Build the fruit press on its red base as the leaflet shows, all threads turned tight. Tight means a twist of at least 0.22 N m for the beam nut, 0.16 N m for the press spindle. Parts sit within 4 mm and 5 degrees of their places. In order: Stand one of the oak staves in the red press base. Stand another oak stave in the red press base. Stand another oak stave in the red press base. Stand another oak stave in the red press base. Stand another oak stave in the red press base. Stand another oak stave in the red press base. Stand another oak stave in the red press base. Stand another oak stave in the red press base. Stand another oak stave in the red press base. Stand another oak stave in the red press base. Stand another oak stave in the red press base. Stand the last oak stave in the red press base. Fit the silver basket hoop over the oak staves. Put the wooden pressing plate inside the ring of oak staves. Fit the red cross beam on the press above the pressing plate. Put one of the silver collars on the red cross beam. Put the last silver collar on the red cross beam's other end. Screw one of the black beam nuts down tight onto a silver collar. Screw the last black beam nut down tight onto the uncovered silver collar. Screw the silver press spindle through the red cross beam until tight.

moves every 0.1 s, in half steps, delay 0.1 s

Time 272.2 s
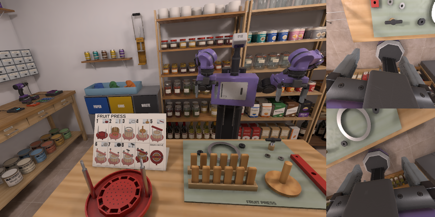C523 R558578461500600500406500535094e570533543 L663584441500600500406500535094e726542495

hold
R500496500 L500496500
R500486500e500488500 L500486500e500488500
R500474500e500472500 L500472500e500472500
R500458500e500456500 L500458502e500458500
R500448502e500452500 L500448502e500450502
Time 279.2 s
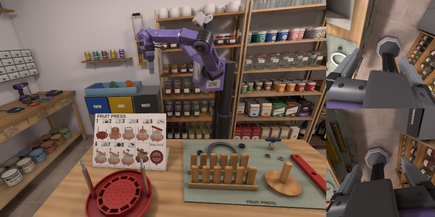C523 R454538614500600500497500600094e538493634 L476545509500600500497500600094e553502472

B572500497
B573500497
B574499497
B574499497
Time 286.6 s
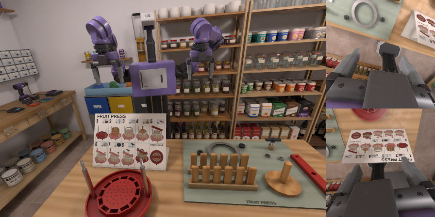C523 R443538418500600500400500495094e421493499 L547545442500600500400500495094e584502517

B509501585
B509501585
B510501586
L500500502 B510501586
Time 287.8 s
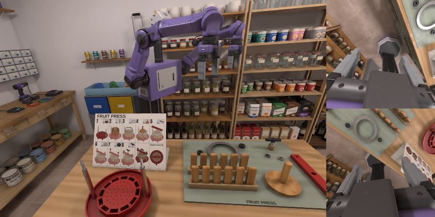C523 R552538421500600500429500430094e482493467 L614545508500600500429500430094e591502588

B506501555
R496498500 B506501549
L498498498 B505500543
L498500496 B504500537
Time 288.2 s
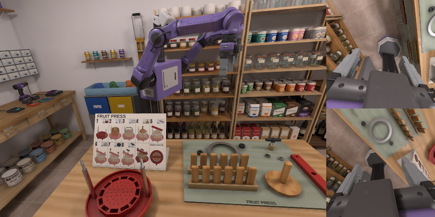C523 R575538433500600500441500419094e498493466 L621545529500600500441500419094e585502604

R498500498 B503500530
B502500523
R496500498 B501500515
L498498498 B501500508
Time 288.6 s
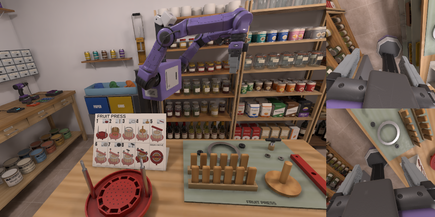C523 R586538441500600500449500414094e507493467 L624545541500600500449500414094e581502612

hold
hold
L500500498
hold
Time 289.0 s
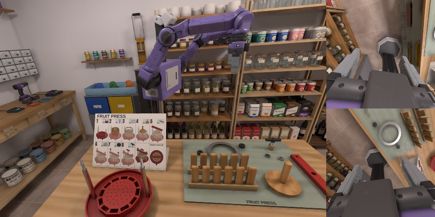C523 R588538442500600500450500413094e508493467 L624545543500600500450500413094e580502613

hold
R482528476500496500495 L486514524500494500500
R462558450500492500488 L472530550500490500500
R444580430500488500500 L458544572500484500500e488538590
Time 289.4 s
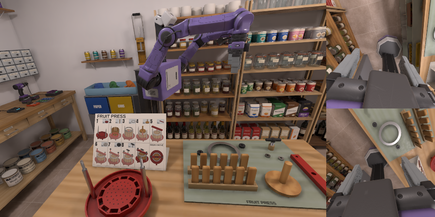C523 R587540441500600500451500413089e507493467 L623545543500600500451500413094e580502614

R440584426500486500494 L450550582500482500500e498566602
R440586426500486500500 L448554588500480500500e504594606
R444588426500488500494 L452554590500480500500e502608598
R444588424498488500500 L458550582502482502500e498610584
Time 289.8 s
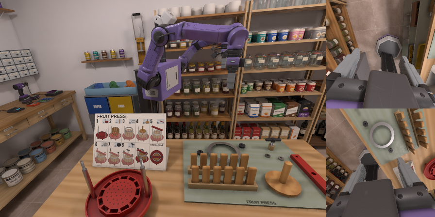C523 R576555427500600500458500409076e500492459 L614554558501600500461500408094e579513633

R444588424498488500494 L464544570502486502500e494600564
R442588422500486500500 L476528544502490502500
R440588422500486500494
R442588422500486500500 L496500502
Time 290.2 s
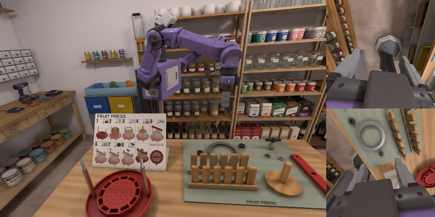C523 R566572413500600500466500406064e494494450 L608563571500600499470499405094e578532646

R442590422498488500493
R442588422498488500500
R442586426498488500494
R442586426500486500500
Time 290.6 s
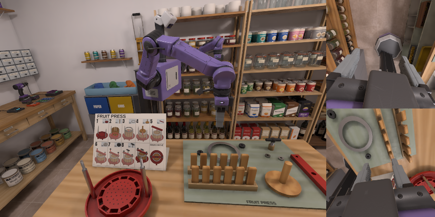C523 R555589398500600500474500403051e491500440 L607563571500600500471500404094e577532646

R442586424500486500494
R442588422500488500500e478558446
R444588426498488500497
R452580438498490500500
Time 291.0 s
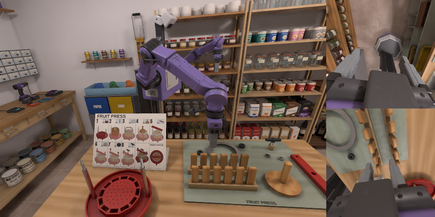C523 R545605384500600501483501401039e488510430 L607563571500600500471500404094e577532646

R464568452498492498500
R482540472
R494516488
R500500498498500500500
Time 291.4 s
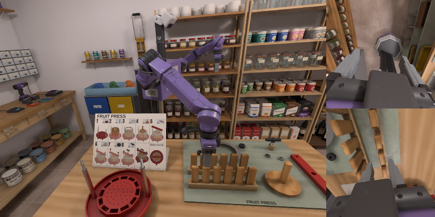C523 R537619374500600501488501401036e486519423 L607563571500600500471500404094e577532646

hold
hold
hold
hold
